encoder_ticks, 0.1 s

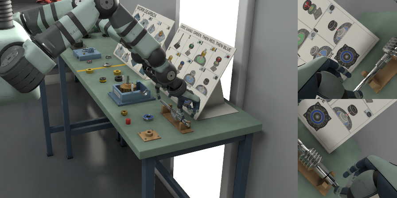R joints 129 -6 -13 96 -13 4 5, 599 -230 66, -1 0 -100, 100 -1 -1, 14, tips 13 21 105, 13 57 105, 5 37 62, -8 34 55. L joints 111 -10 51 69 50 3 -7, 603 -45 66, 0 -1 -100, -100 2 0, 21, tips 13 -14 105, 13 -60 105, 5 -36 62, -9 -33 55. Torso joints 754. Base. Camera -38 -1299 695, 38 83 -42, 91 -41 1
3515,1978,1895,3145,1898,2090,2106,14,13,21,105,13,57,105,5,37,62,-8,34,55,3309,1939,2629,2836,2618,2083,1964,21,13,-14,105,13,-60,105,5,-36,62,-9,-33,55,754,0,0,2048

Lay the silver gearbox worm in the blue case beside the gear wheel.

3509,1979,1895,3143,1899,2095,2105,14,12,21,104,13,57,105,5,36,62,-8,34,55,3305,1938,2627,2837,2615,2087,1966,17,13,-17,104,13,-53,104,5,-36,61,-9,-33,54,754,0,0,2048
